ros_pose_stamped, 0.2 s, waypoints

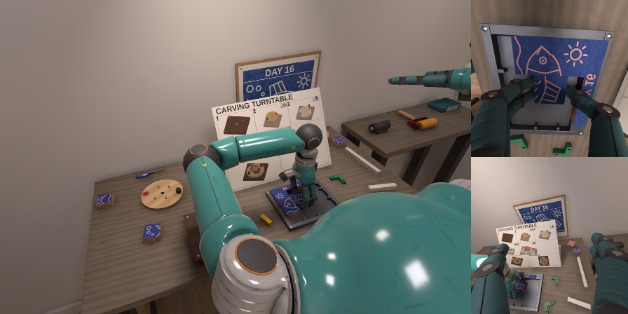R 337 -323 1217, 94 15 -31, 10 -98 -17, 126, tips 0 -75 146, 12 74 147, -12 74 147. L 393 -72 848, 0 0 -100, 100 -1 0, 44, tips 0 32 145, 12 -29 146, -12 -29 146. Base. Camera -111 316 1471, 76 -26 -59, -35 -94 -4
right_pose: {position: {x: 0.3368, y: -0.3227, z: 1.2174}, orientation: {x: -0.808, y: 0.008, z: -0.581, w: 0.100}}
right_gripper: {position: 0.1261}
right_thumb: {thumb_x: 0.0000, thumb_y: -0.0749, thumb_z: 0.1456}
right_index: {index_x: 0.0115, index_y: 0.0736, index_z: 0.1467}
right_middle: {middle_x: -0.0115, middle_y: 0.0736, middle_z: 0.1467}
left_pose: {position: {x: 0.3933, y: -0.0725, z: 0.8483}, orientation: {x: 0.711, y: 0.703, z: -0.001, w: 0.002}}
left_gripper: {position: 0.0439}
left_thumb: {thumb_x: 0.0000, thumb_y: 0.0318, thumb_z: 0.1452}
left_index: {index_x: 0.0115, index_y: -0.0291, index_z: 0.1464}
left_middle: {middle_x: -0.0115, middle_y: -0.0291, middle_z: 0.1465}
base: {forward: 0.0000, left: 0.0000, turn_left: 0.000}

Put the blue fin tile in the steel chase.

left_pose: {position: {x: 0.3933, y: -0.0732, z: 0.8476}, orientation: {x: 0.712, y: 0.703, z: -0.002, w: -0.001}}
left_gripper: {position: 0.0440}
left_thumb: {thumb_x: 0.0000, thumb_y: 0.0329, thumb_z: 0.1453}
left_index: {index_x: 0.0115, index_y: -0.0292, index_z: 0.1464}
left_middle: {middle_x: -0.0115, middle_y: -0.0292, middle_z: 0.1465}
base: {forward: 0.0001, left: -0.0005, turn_left: 0.000}
